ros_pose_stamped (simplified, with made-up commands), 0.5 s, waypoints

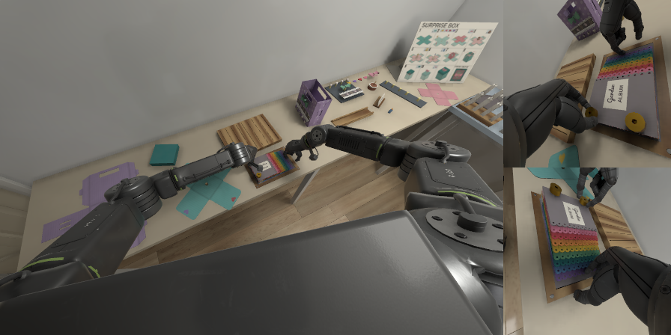R 494 -281 820, -8 -10 -99, 58 81 -12, 21, tips 13 16 104, 12 62 105, 5 36 63, -9 33 56, -18 33 50. L 495 -93 849, 0 1 -100, -85 53 0, 7, tips 13 -26 104, 13 -54 105, 5 -38 53, -9 -36 47, -18 -35 43. Base. Head -12 60. Camera 117 -15 1471, 49 -10 -87, -20 -98 0
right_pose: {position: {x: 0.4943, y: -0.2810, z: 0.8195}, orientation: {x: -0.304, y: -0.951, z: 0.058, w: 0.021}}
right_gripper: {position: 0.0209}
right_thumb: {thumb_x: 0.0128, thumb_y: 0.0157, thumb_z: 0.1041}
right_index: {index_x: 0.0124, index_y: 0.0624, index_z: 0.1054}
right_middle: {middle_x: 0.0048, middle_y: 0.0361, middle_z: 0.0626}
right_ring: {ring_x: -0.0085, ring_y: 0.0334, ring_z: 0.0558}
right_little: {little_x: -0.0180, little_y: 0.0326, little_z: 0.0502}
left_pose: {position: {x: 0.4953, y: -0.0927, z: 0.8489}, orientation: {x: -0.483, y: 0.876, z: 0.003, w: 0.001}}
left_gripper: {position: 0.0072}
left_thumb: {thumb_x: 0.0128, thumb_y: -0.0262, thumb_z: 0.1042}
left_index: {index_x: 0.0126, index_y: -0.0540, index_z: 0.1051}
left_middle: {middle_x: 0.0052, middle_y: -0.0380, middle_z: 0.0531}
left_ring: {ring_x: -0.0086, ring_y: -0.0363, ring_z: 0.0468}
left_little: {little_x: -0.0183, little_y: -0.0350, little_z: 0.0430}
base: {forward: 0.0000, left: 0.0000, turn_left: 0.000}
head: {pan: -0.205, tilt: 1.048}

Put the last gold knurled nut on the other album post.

right_pose: {position: {x: 0.4935, y: -0.2822, z: 0.8144}, orientation: {x: -0.304, y: -0.950, z: 0.064, w: 0.023}}
right_gripper: {position: 0.0227}
right_thumb: {thumb_x: 0.0127, thumb_y: 0.0157, thumb_z: 0.1041}
right_index: {index_x: 0.0122, index_y: 0.0670, index_z: 0.1057}
right_middle: {middle_x: 0.0047, middle_y: 0.0362, middle_z: 0.0628}
right_ring: {ring_x: -0.0086, ring_y: 0.0334, ring_z: 0.0558}
right_little: {little_x: -0.0177, little_y: 0.0325, little_z: 0.0499}
left_pose: {position: {x: 0.4961, y: -0.0925, z: 0.8480}, orientation: {x: -0.009, y: 1.000, z: 0.004, w: -0.001}}
left_gripper: {position: 0.0000}
left_thumb: {thumb_x: 0.0144, thumb_y: -0.0392, thumb_z: 0.1001}
left_index: {index_x: 0.0151, index_y: -0.0405, index_z: 0.1004}
left_ring: {ring_x: -0.0089, ring_y: -0.0356, ring_z: 0.0471}
left_little: {little_x: -0.0179, little_y: -0.0350, little_z: 0.0432}
base: {forward: 0.0001, left: -0.0001, turn_left: 0.000}
head: {pan: -0.206, tilt: 1.047}
